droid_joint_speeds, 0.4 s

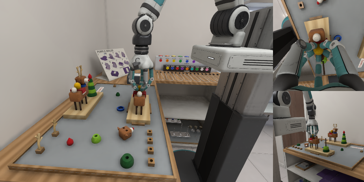R joints -18 25 127 0 28 82, 452 127 1039, 0 0 -100, 43 -90 0, 24, tips 0 -20 146, 19 -6 146, 12 16 146, -11 16 146, -19 -6 146. Torso joints 860. Base. Camera 444 677 1249, 4 -92 -39, -100 -6 3

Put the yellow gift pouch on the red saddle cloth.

[0.00, 0.00, 0.00, 0.00, 0.00, 0.00, 0.84, 0.000, -0.023, 0.009, 0.031, -0.008, 0.013, 0.016, 0.025, 0.013, -0.017, 0.025, 0.014, -0.029, -0.010, 0.014, 0.000, 0.000, 0.000, 0.000]
